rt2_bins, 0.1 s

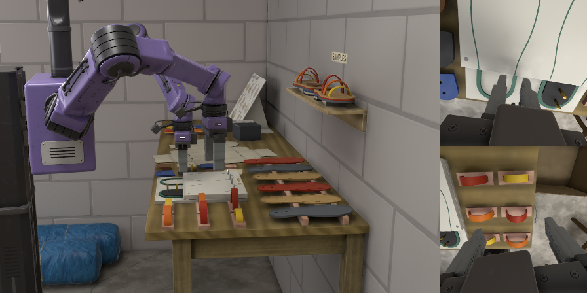R 435 -257 172, 0 1 -100, 0 -100 -1, 94. L 408 80 72, 0 -1 -100, -16 -99 1, 24. Base. Camera 120 -1629 520, 23 95 -21, 97 -24 0

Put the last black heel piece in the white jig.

0 128 128 128 128 128 128 0 135 145 128 128 128 128 191 128 128 128
